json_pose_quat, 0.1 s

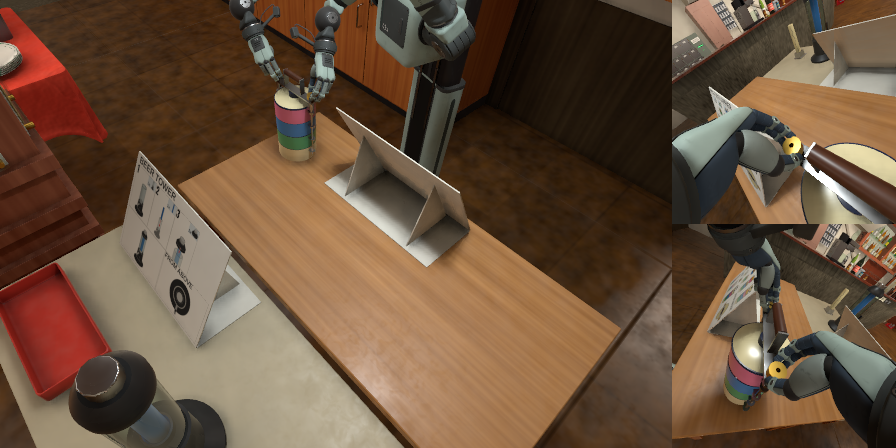R 524 -6 251, -35 11 -93, 28 96 1, 18, tips 13 23 104, 20 54 105, 5 53 105, -8 34 52. L 478 137 251, 38 -4 -92, -13 -99 -1, 17, tips 12 -23 104, 20 -53 106, 5 -53 105, -8 -34 52. Base. Camera 929 1106 979, -31 -55 -77, -89 46 2
{"right": {"position": [0.524, -0.006, 0.251], "rotation": [0.187, -0.137, -0.972, -0.032], "gripper": 0.018, "thumb": [0.013, 0.023, 0.104], "index": [0.020, 0.054, 0.105], "middle": [0.005, 0.053, 0.105], "ring": [-0.008, 0.034, 0.052]}, "left": {"position": [0.478, 0.137, 0.251], "rotation": [0.008, 0.979, -0.067, 0.195], "gripper": 0.017, "thumb": [0.012, -0.023, 0.104], "index": [0.020, -0.053, 0.106], "middle": [0.005, -0.053, 0.105], "ring": [-0.008, -0.034, 0.052]}, "base": [0.000, 0.000, 0.000]}

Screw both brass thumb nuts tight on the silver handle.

{"right": {"position": [0.525, -0.006, 0.252], "rotation": [0.186, -0.196, -0.962, -0.041], "gripper": 0.003, "thumb": [0.014, 0.033, 0.102], "index": [0.019, 0.050, 0.104], "middle": [0.005, 0.048, 0.103], "ring": [-0.008, 0.034, 0.051]}, "left": {"position": [0.479, 0.137, 0.251], "rotation": [0.023, 0.972, -0.128, 0.196], "gripper": 0.003, "thumb": [0.014, -0.034, 0.102], "index": [0.019, -0.046, 0.104], "middle": [0.005, -0.050, 0.104], "ring": [-0.008, -0.034, 0.051]}}
